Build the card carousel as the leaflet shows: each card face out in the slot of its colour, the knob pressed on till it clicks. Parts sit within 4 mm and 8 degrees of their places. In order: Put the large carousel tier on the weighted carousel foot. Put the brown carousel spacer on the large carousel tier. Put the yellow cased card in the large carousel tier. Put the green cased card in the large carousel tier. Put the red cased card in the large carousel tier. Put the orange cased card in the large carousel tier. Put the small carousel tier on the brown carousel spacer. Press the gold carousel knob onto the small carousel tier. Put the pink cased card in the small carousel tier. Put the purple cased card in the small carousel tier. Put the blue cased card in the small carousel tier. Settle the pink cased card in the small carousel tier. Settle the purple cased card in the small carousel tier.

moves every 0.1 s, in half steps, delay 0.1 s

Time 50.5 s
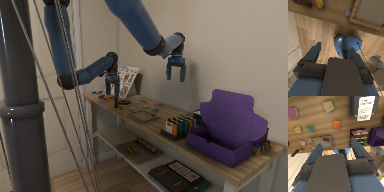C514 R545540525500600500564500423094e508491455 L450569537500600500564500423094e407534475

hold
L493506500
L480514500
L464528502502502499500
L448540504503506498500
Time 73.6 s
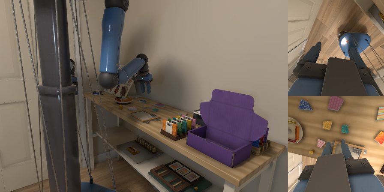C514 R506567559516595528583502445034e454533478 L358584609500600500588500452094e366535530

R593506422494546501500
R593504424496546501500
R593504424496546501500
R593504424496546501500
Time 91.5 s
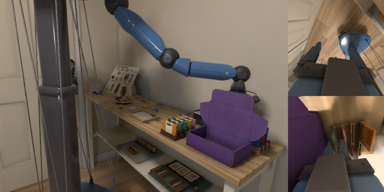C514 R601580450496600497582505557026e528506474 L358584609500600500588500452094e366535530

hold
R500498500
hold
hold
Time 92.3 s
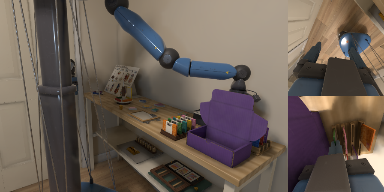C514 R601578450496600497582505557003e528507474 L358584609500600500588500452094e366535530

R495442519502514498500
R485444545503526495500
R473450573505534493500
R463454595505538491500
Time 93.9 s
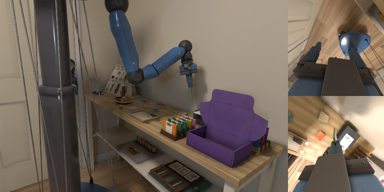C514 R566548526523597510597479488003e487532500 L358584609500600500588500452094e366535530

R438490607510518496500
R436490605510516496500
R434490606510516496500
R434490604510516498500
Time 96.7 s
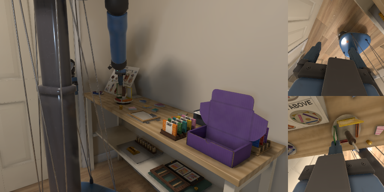C514 R452568625500600500559500419003e459517546 L358584609500600500588500452094e366535530

hold
hold
hold
R502508500500502502500
R502516498
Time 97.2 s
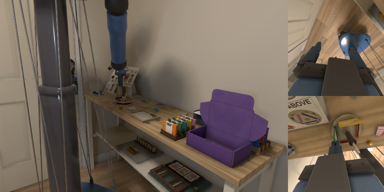C514 R452569625500600500559500419003e459517546 L358584609500600500588500452094e366535530

R500518498
R500516500
R500516500
R500514500
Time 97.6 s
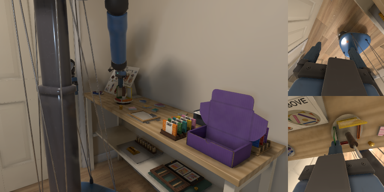C514 R452572625499600500558500419003e460518545 L358584610500600500588500452094e366535530

R500508500
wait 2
R500500500500500500510
R500500500500500500506
hold
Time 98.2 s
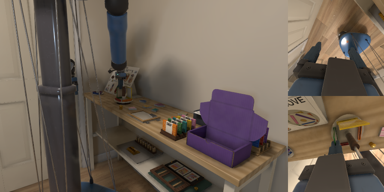C514 R452575625499600500558500419003e460518545 L358584609500600500588500452094e366535530

hold
hold
hold
R500498498
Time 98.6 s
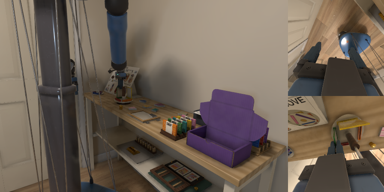C514 R452575625499600500558500419008e460518545 L358584609500600500588500452094e366535530

R500492498
R500484500
R500470500
R500460500
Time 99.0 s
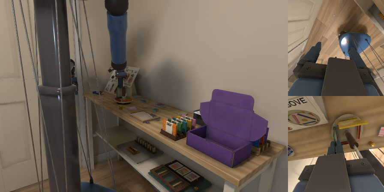C514 R452572625499600500558500419008e460518545 L358584609500600500588500452094e366535530

R507462503500498500500
R519470507500494500500
R545474503500486498500
R572472493500478498500
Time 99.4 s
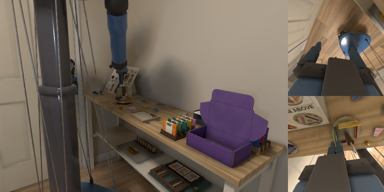C514 R455564626500600500561501421008e460517547 L358584609500600500588500452094e366535530

R589480474500470500500
R600490456500466500500
R600498443502466498500
R597502438502466498500
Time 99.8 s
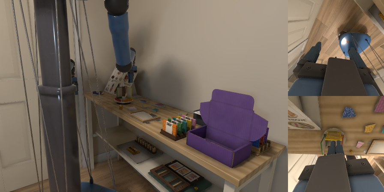C514 R476561619500600501578501437008e468520542 L358584610500600500588500452094e366535530

R593508435500466498500
R591510433500466498500
R590512431502468498500
R590512429502470500500
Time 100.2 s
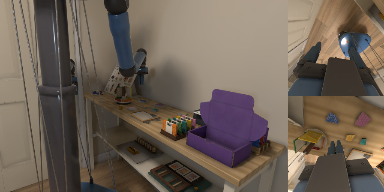C514 R496562604501600502591500459008e474526531 L358584609500600500588500452094e366535530

R588512427500470500500
R587514425500470498500
R585514426500470498500
R586514428500470498500
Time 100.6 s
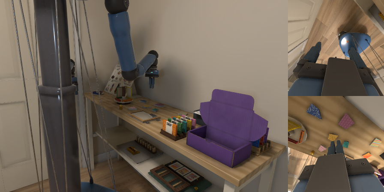C514 R516565588500600503598501481008e479529520 L358584609500600500588500452094e366535530

R586514428502472498500
R588512427502472500500
R588510427500472500500
R588510427500474498500
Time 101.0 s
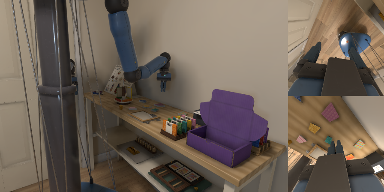C514 R535568572499600505600501504008e482531513 L358584609500600500588500452094e366535530

R590510429500478498500
R590508431500480500500
R587506434500482500500
R582504440500488498500
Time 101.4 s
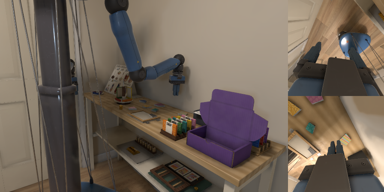C514 R555570556498600505598501520008e490529510 L358584609500600500588500452094e366535530

R562502458500494498500
R538500474
R517500489
hold
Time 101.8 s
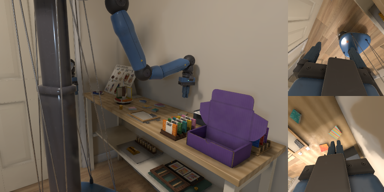C514 R567571547498600505597501525008e497527509 L358584609500600500588500452094e366535530

hold
R500498500
hold
B499497495
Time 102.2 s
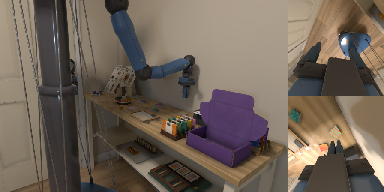C514 R567571547498600505597500525008e498527509 L358584610500600500588500452094e366535530

R500500500 B497488482
B495477464
B493469450
B491465444
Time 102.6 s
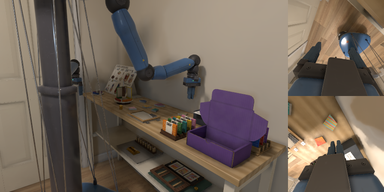C514 R575570532500600504599500517008e502527501 L371584610501600500584499445094e372535530

B491466446
B493472455
B496483470
B499494488
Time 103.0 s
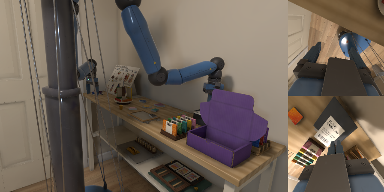C514 R592572494499600506600501502008e514527476 L403583603499600501574501433094e390535525

hold
hold
hold
hold
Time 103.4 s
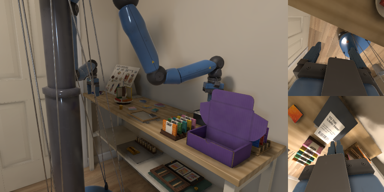C514 R590570495500600505600500501008e515527473 L402584605500600500574499433094e391535525

hold
hold
hold
hold
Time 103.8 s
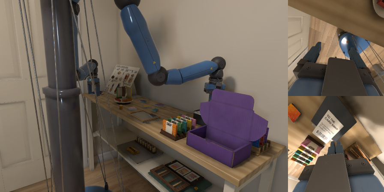C514 R592571493499600505600500501008e515527473 L403583603500600500574500433094e392535525

hold
R508500484500498500508
R522502458500496500500
R538500430501488502500
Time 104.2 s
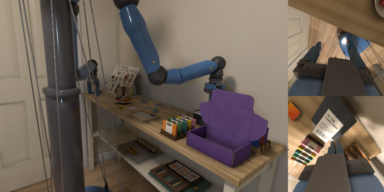C514 R592571491500600505600500502008e515527473 L402584604500600500574500433094e391535525

R549498410501476502500
R552496402503464501500
R550496403503458501500
R550496401500458500500
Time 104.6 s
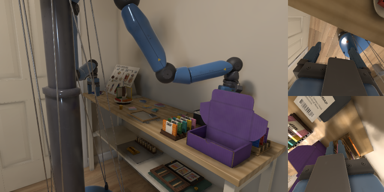C514 R603571471497600506597501523016e524523467 L403584604500600500574500433094e392535525

R549498399500460500500
R548500402502466499500
R545502405501472497500
R536504420501480497500
